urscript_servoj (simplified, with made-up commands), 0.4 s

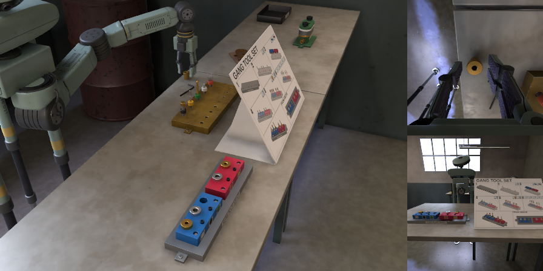R joints -102 103 86 56 82 100 -45, 414 623 42, 0 0 -100, 100 -1 0, 46. Torso joints 570. Base. Camera 1118 -765 767, -34 75 -56, 91 41 -1
servoj([-1.7812, 1.7894, 1.5016, 0.9842, 1.4270, 1.7511, -0.7874])
rq_move(157)
set_torso([0.570])
set_base([0.000, 0.000, 0.0000])

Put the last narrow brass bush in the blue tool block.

servoj([-1.7890, 1.7888, 1.4987, 0.9970, 1.4275, 1.7443, -0.7928])
rq_move(255)
